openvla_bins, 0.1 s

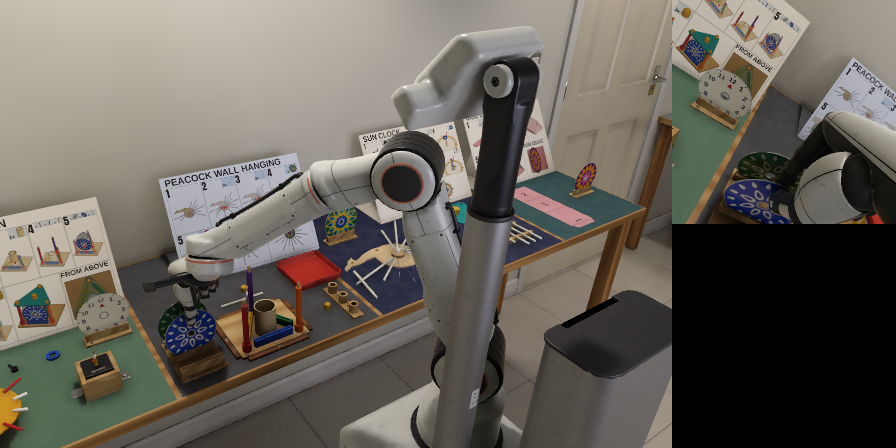R -327 205 1286, -6 84 55, -45 -51 73, 0, tips 21 59 176, 24 77 178, 9 62 98, -14 57 88, -30 57 79. Base. Camera 923, 2 -88 -48

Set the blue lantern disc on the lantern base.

128 120 123 128 128 128 0 128 128 128 128 128 128 128 128 127 128 129 127 127 128 127 128 128 128
